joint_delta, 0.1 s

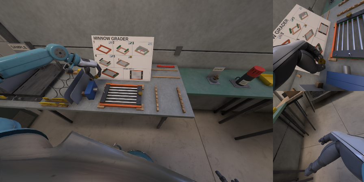R joints -29 74 -54 124 -49 -76 -132, 212 -399 783, 84 22 -49, 0 -91 -42, 96, tips 15 -12 123, 21 106 124, 4 106 125. L joints 51 83 -52 101 95 -48 -20, 473 416 959, 2 1 -100, -85 53 -1, 18, tips 15 -29 124, 24 -62 126, 7 -61 125. Torso joints 320. Base. Head 18 52. Camera 135 24 1368, 58 19 -79, 32 -95 0

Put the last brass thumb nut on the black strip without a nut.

L488530489582374536719485t502484496i499508498m500506497 B500500500 E499500
